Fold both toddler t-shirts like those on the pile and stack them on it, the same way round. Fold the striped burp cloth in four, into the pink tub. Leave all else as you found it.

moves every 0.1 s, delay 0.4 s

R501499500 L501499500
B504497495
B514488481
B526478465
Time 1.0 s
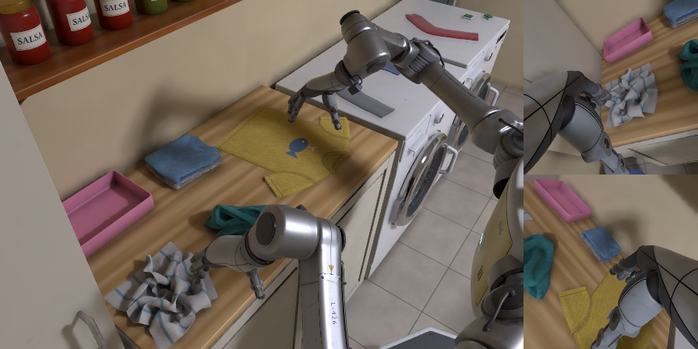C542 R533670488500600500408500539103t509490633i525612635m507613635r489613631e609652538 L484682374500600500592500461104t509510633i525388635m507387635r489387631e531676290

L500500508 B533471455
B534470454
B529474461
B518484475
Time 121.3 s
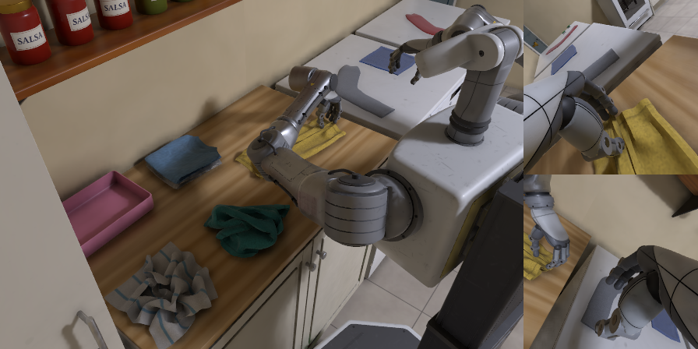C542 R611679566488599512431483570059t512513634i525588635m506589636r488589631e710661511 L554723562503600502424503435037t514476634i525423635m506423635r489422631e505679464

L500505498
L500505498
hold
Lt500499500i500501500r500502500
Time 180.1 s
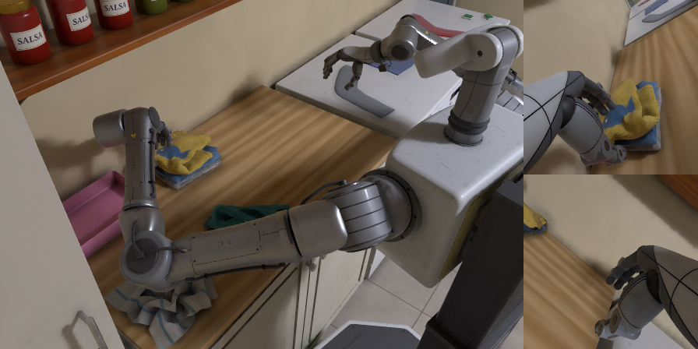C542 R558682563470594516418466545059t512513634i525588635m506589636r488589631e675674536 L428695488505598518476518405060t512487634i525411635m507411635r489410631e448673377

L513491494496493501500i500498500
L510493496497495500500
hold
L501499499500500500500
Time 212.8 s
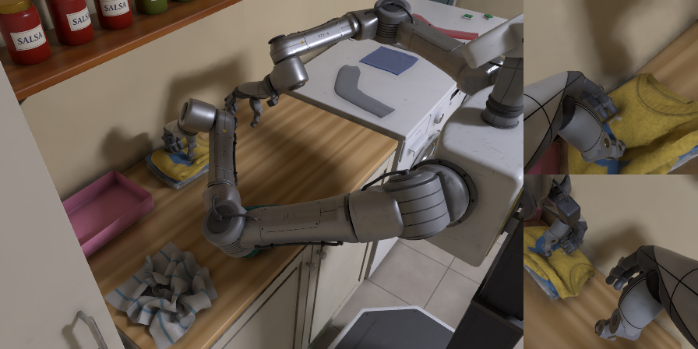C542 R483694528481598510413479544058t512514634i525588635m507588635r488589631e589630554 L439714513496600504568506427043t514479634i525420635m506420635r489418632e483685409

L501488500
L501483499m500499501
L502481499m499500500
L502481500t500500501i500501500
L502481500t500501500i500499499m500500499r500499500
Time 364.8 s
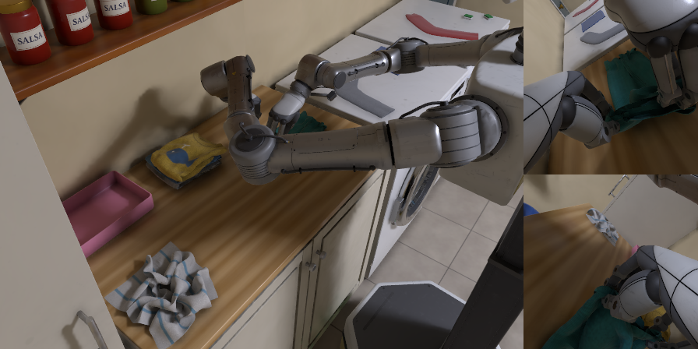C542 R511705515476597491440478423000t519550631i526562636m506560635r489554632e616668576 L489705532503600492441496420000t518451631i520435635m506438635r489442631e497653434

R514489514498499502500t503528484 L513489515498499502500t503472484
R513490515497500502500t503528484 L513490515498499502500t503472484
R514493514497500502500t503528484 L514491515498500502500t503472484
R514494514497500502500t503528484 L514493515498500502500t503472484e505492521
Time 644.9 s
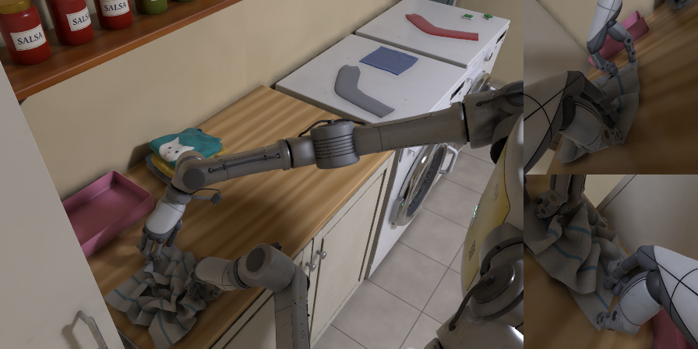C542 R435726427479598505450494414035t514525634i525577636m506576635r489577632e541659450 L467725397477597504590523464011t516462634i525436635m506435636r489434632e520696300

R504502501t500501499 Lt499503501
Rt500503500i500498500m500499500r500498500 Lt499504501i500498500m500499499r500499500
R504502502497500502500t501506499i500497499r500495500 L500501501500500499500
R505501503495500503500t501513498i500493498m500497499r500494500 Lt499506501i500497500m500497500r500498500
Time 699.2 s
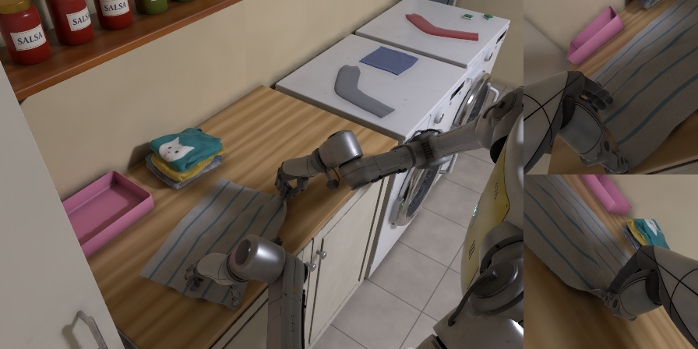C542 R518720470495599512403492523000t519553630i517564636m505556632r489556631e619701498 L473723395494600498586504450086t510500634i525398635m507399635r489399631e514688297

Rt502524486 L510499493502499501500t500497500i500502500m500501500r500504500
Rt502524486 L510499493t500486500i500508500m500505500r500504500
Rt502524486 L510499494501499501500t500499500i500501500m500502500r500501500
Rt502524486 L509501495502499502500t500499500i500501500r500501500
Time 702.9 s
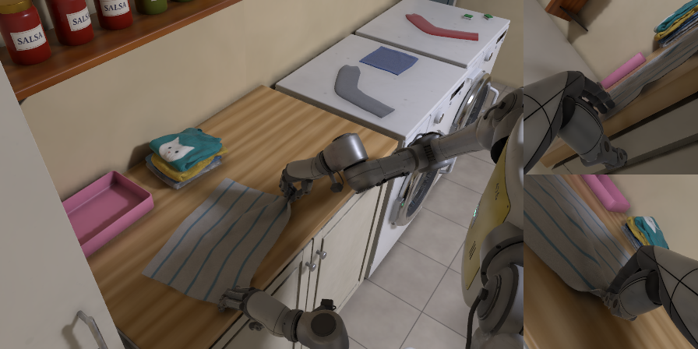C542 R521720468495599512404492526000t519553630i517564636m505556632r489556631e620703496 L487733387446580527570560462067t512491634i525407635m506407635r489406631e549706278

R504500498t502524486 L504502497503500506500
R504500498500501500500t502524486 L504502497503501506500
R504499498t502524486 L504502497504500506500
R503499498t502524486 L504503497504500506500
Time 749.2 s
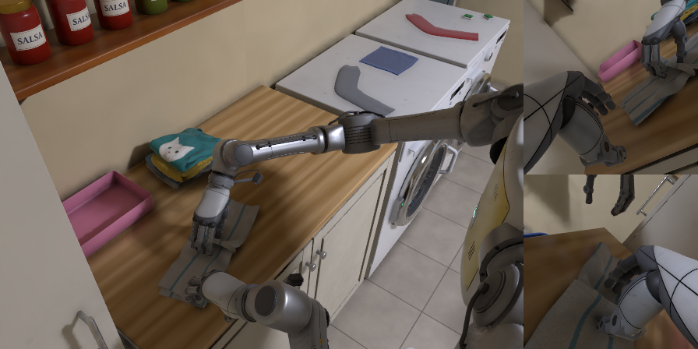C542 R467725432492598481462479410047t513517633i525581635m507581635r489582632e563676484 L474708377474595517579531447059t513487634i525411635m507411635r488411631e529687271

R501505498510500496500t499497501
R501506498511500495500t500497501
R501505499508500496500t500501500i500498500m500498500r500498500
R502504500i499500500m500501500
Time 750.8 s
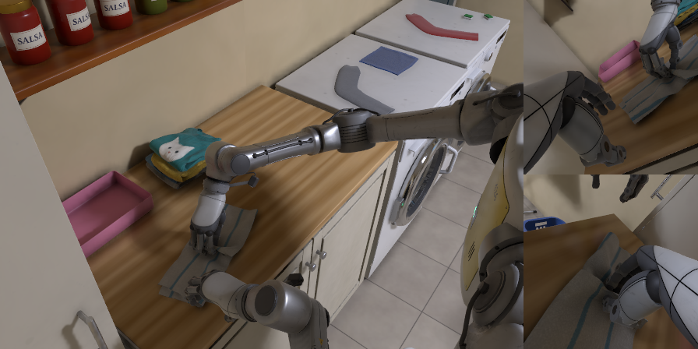C542 R467727431498600496461496408001t519549628i524564633m507567634r489568632e559672481 L474708377474595517579531447059t513487634i525411635m507411635r488411631e529687271

Rt500512496i499489496m500493499r500498499
R501501501499500501500t501516493i498487495m500492498
Rt502523489i497482493m500490496r500498500
R502501502499500500500t502524488i497481492m499489495r500497500
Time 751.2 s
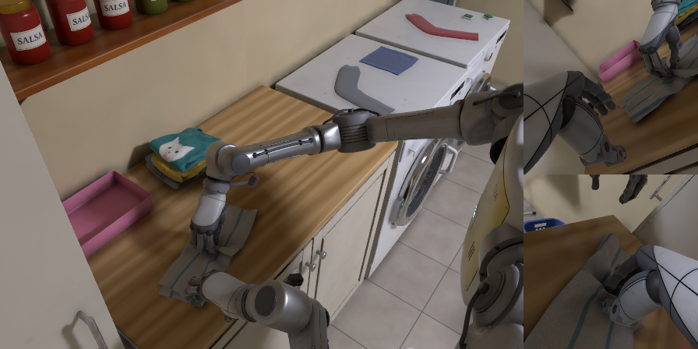C542 R467726431498600495461495408001t518546630i524562634m507565634r489562632e559672481 L474708377474595517579531447059t513487634i525411635m507411635r488411631e529687271

R502501502499500500500t502525487i497480491
Rt502526487i497479491m499488495r500497500
R501501501t503526486i496479491
Rt503527486m500487495r500497499
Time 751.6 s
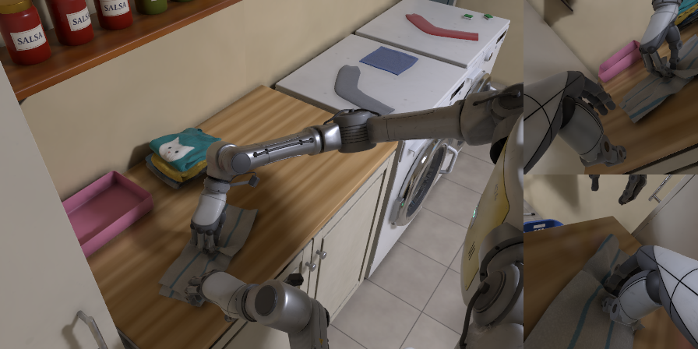C542 R467726431497600494462493408000t518547630i525562635m507563635r489561631e559673481 L474708377474595517579531447059t513487634i525411635m507411635r488411631e529687271

Rt503527485r500497499
Rt503527486i497478490
Rt503527486i499477490m500489495
Rt503527486
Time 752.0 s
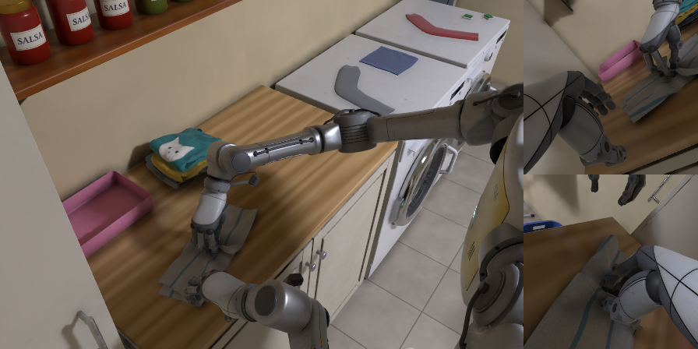C542 R467726431497600493462492408000t518547631i529560635m506563635r489559632e559673481 L474708377474595517579531447059t513487634i525411635m507411635r488411631e529687271

Rt503528485m499487494r500498500
Rt503528485i497477489r500499500
Rt503528485
Rt503528485
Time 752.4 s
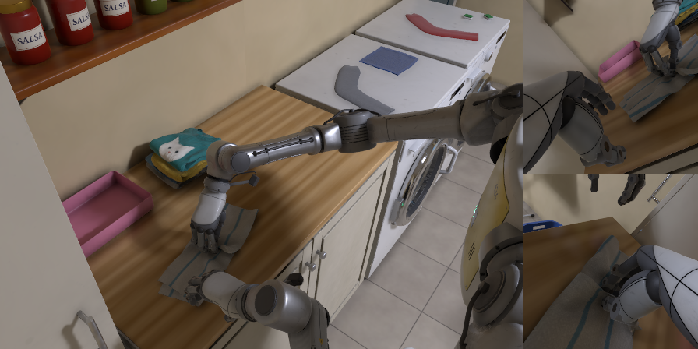C542 R467726432497600493462492408000t518547631i528560635m507562636r489556631e559673481 L474708377474595517579531447059t513487634i525411635m507411635r488411631e529687271

Rt503528485i494477490r500499500
Rt503528485
Rt503529485
Rt503529485m500488494
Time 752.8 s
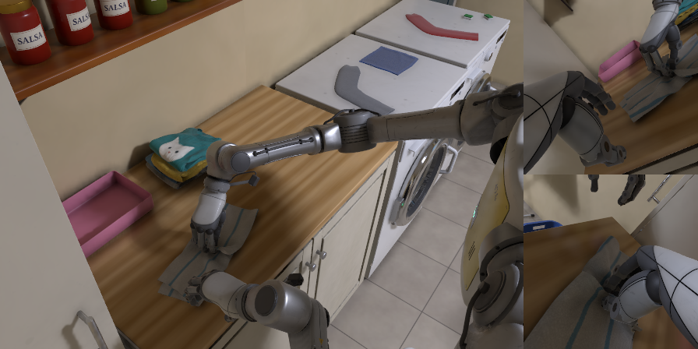C542 R467726431497600493462492408000t518547631i527561635m506560635r489555631e559673481 L474708377474595517579531447059t513487634i525411635m507411635r488411631e529687271

R502501501t503530485m500487494
R502500501t503530485r500499500
R502498501t503530484i494477489
R501496501t503530484m499486493r500498500
R501494500t503530484i494475489
R502492500t503530484
R502490500t503530483
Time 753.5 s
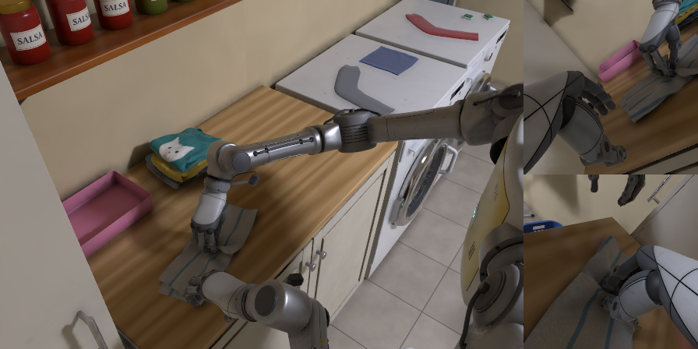C542 R467726431497600493461493408000t518548632i527561636m507561636r489554632e559673481 L474708377474595517579531447059t513487634i525411635m507411635r488411631e529687271

R501488500t504531483m498486493e497491502
R501487500t504531483
R502486501t504531483
R502485501t504531483
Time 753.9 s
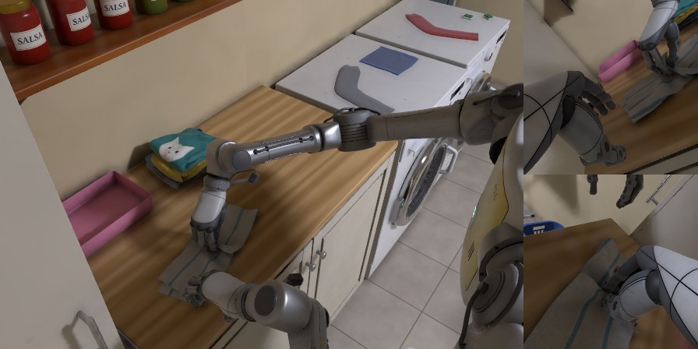C542 R467724432497600493462493408000t518547632i526560636m507560636r489552632e559672482 L474708377474595517579531447059t513487634i525411635m507411635r488411631e529687271

R501483501t504531483
R501487500t504531483
R502493500t504531483
R502498500t504531483
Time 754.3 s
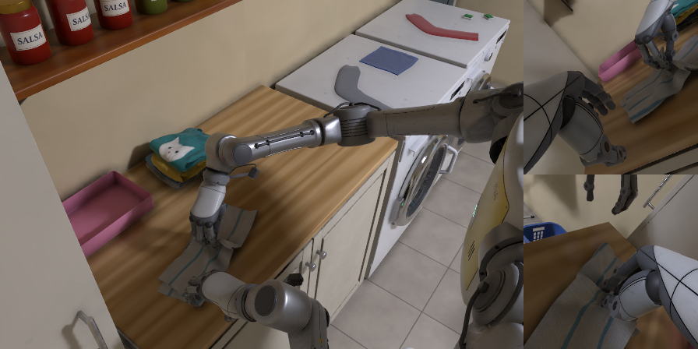C542 R467719432497600493462493408000t518547632i527560636m505559636r489552632e559669484 L474708377474595517579531447059t513487634i525411635m507411635r488411631e529687271

Rt504531483
Rt504531483
R502498500t504531483
R502494500t504531483
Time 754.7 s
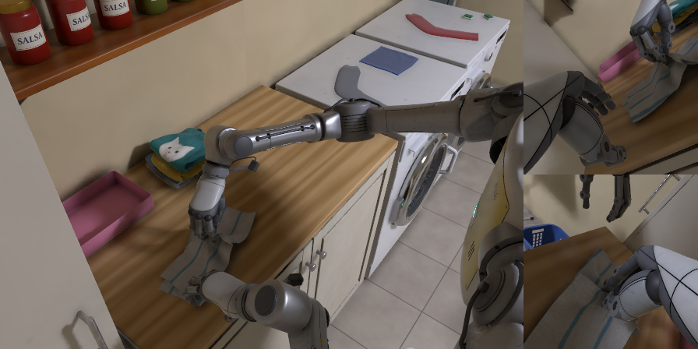C542 R467714432497600493462493408000t518547632i527560636m505559636r489552632e559667485 L474708377474595517579531447059t513487634i525411635m507411635r488411631e529687271

R501491500t504531483
R501489501t504531483
R502489501t504531483
R502489500t504531483
R501489500t504531483
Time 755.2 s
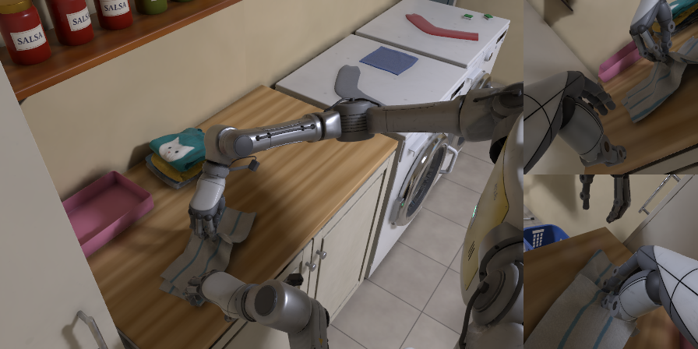C542 R467714432497600493462493408000t518547632i527560636m505559636r489552632e559667485 L474708377474595517579531447059t513487634i525411635m507411635r488411631e529687271

R501488501t504531483
R501489501t504531483
R502489501t504531483
R502489500t504531483
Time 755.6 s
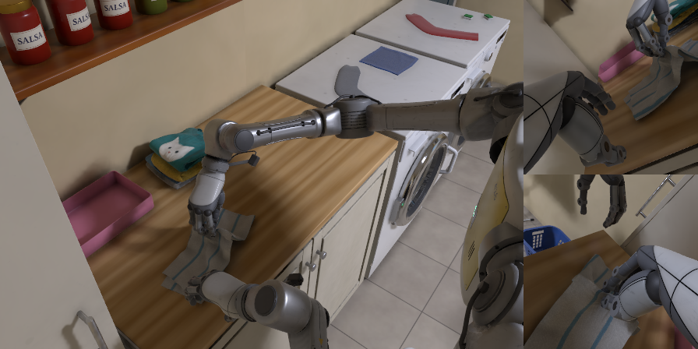C542 R467709431497600493462493408000t518547632i527560636m505559636r489552632e558665486 L474708377474595517579531447059t513487634i525411635m507411635r488411631e529687271

R501489500t504531483
R501489500t504531483
R502489500t504531483
R502490500t504531483
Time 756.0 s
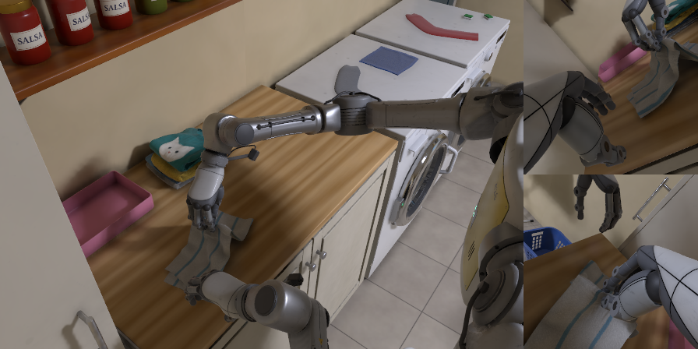C542 R467705432497600493462493408000t518547632i527560636m505559636r489552632e558663487 L474708377474595517579531447059t513487634i525411635m507411635r488411631e529687271

Rt504531483
Rt504531483
R502499501t504531483
Rt504531483
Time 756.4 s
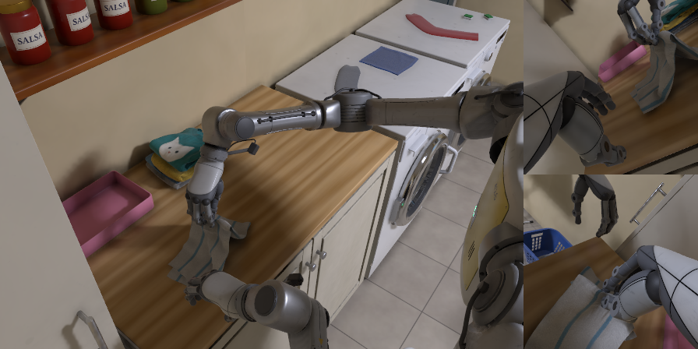C542 R467701432497600493461493408000t518547632i527560636m505559636r489552632e557661487 L474708377474595517579531447059t513487634i525411635m507411635r488411631e529687271

R501498501t504531483
R501494500t504531483
R502490500t504531483
R502489500t504531483
R502489501t504531483
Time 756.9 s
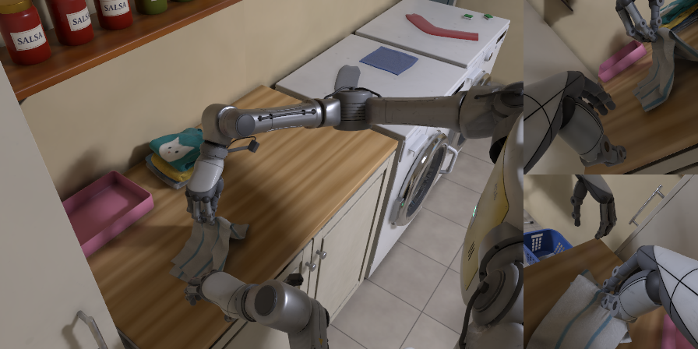C542 R467699432497600493462493408000t518547632i527560636m505559636r489552632e557660488 L474708377474595517579531447059t513487634i525411635m507411635r488411631e529687271

R501489501t504531483
R501489501t504531483
R501489500t504531483
R502489500t504531483
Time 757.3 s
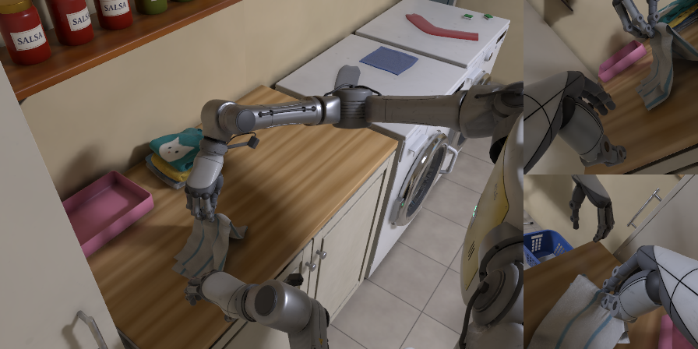C542 R467696431497600493462493408000t518547632i527560636m505559636r489552632e557659488 L474708377474595517579531447059t513487634i525411635m507411635r488411631e529687271

R502489500t504531483
R502490501t504531483
R502490501t504531483
R502489500t504531483
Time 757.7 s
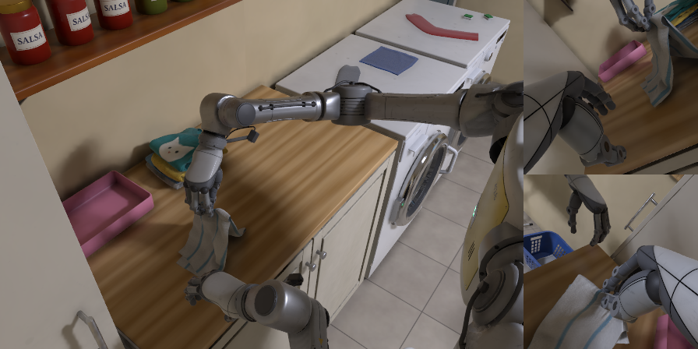C542 R467692431497600493462493408000t518547632i527560636m505559636r489552632e556657488 L474708377474595517579531447059t513487634i525411635m507411635r488411631e529687271

R501488500t504531483
R501488500t504531483
R502489501t504531483
R502490501t504531483
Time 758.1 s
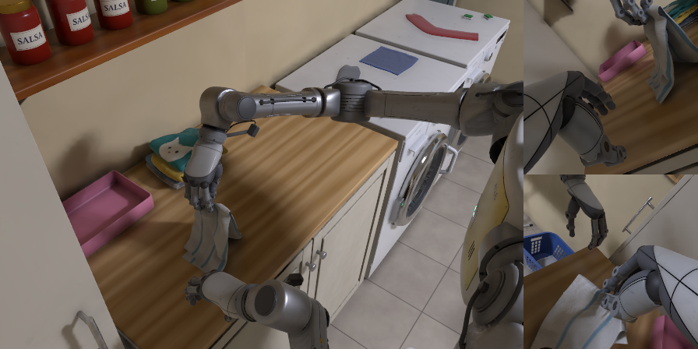C542 R467688432497600493462493408000t518547632i527560636m505559636r489552632e556655489 L474708377474595517579531447059t513487634i525411635m507411635r488411631e529687271

R502490500t504531483
R501489500t504531483
R501489500t504531483
R502490501t504531483
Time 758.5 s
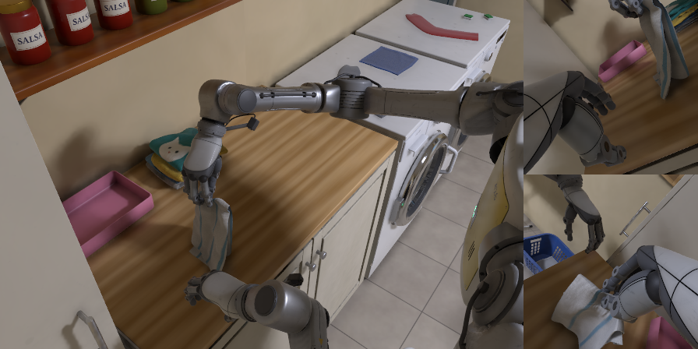C542 R467683432497600493462493408000t518547632i527560636m505559636r489552632e555653489 L474708377474595517579531447059t513487634i525411635m507411635r488411631e529687271

R502494501t504531483
Rt504531483
Rt504531483
Rt504531483
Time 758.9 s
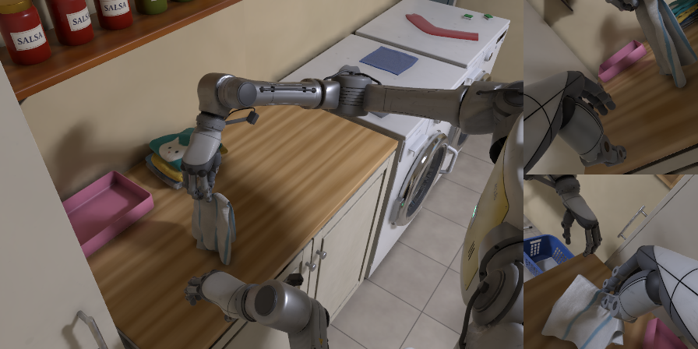C542 R467679431497600493462493408000t518547632i527560636m505559636r489552632e555650489 L474708377474595517579531447059t513487634i525411635m507411635r488411631e529687271

Rt504531483
Rt504531483
Rt504531483
Rt504531483
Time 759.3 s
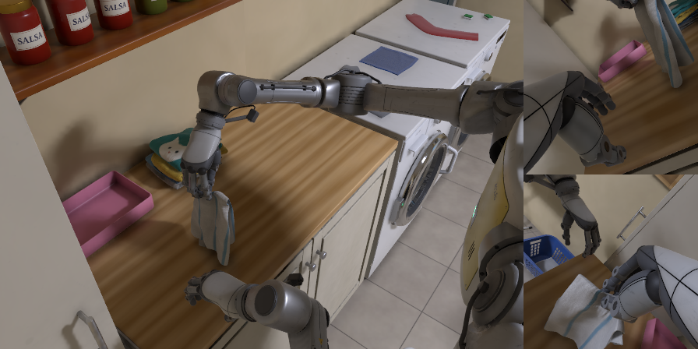C542 R467678432497600493462493408000t518547632i527560636m505559636r489552632e555650489 L474708377474595517579531447059t513487634i525411635m507411635r488411631e529687271

Rt504531483
Rt504531483
Rt504531483
Rt504531483
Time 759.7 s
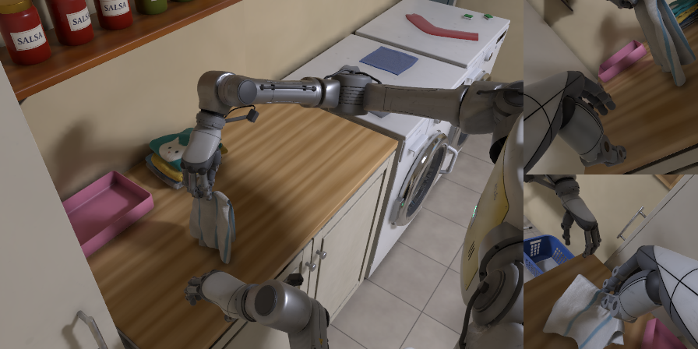C542 R467678432497600493462493408000t518547632i527560636m505559636r489552632e555650489 L474708377474595517579531447059t513487634i525411635m507411635r488411631e529687271

Rt504531483
Rt504531483
Rt504531483
Rt504531483
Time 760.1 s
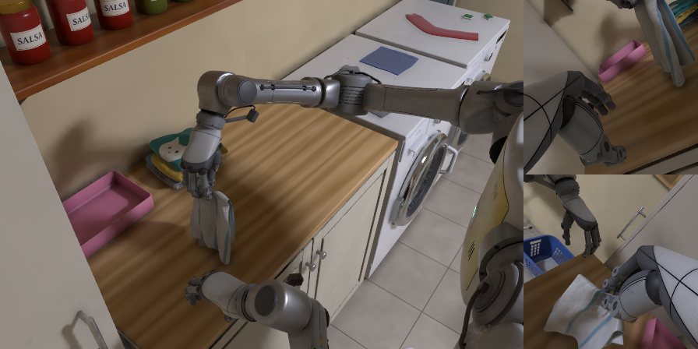C542 R467678432497600493462493408000t518547632i527560636m505559636r489552632e555650489 L474708377474595517579531447059t513487634i525411635m507411635r488411631e529687271

Rt504531483
Rt504531483
Rt504531483
Rt504531483
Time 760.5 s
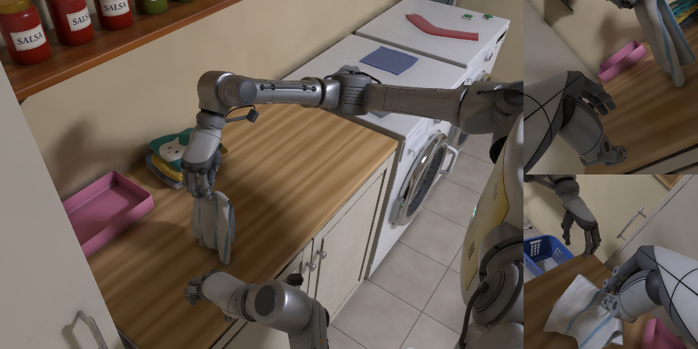C542 R467678432497600493462493408000t518547632i527560636m505559636r489552632e555650489 L474708377474595517579531447059t513487634i525411635m507411635r488411631e529687271

Rt504531483
Rt504531483
Rt504531483
Rt504531483
